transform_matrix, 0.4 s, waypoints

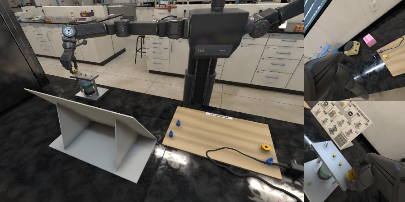R 256 -767 1063, 1 1 -100, 100 -2 1, 21, tips 11 15 104, 15 59 106, 6 38 58, -9 34 52, -18 34 47. L 443 290 1239, 0 0 -100, -100 0 0, 81, tips 13 10 103, 18 -89 104, 3 -90 105, -11 -90 102, -24 -88 86. Base. Camera 993 -233 1424, -79 -11 -60, -11 99 -5
right matrix: 0.020 1.000 0.008 0.256 1.000 -0.020 0.012 -0.767 0.012 0.008 -1.000 1.063; gripper: 0.021; thumb: 0.011 0.015 0.104; index: 0.015 0.059 0.106; middle: 0.006 0.038 0.058; ring: -0.009 0.034 0.052; little: -0.018 0.034 0.047
left matrix: 0.001 -1.000 -0.002 0.443 -1.000 -0.001 0.000 0.290 0.000 0.002 -1.000 1.239; gripper: 0.081; thumb: 0.013 0.010 0.103; index: 0.018 -0.089 0.104; middle: 0.003 -0.090 0.105; ring: -0.011 -0.090 0.102; little: -0.024 -0.088 0.086
base: 0.000 0.000 0.000

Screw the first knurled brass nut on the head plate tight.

right matrix: 0.021 1.000 0.008 0.256 1.000 -0.021 0.012 -0.767 0.013 0.008 -1.000 1.063; gripper: 0.007; thumb: 0.001 0.025 0.105; index: 0.025 0.048 0.104; middle: 0.005 0.038 0.058; ring: -0.009 0.034 0.051; little: -0.018 0.034 0.046
left matrix: 0.001 -1.000 -0.001 0.443 -1.000 -0.001 -0.001 0.290 0.001 0.001 -1.000 1.239
base: 0.000 0.000 0.001
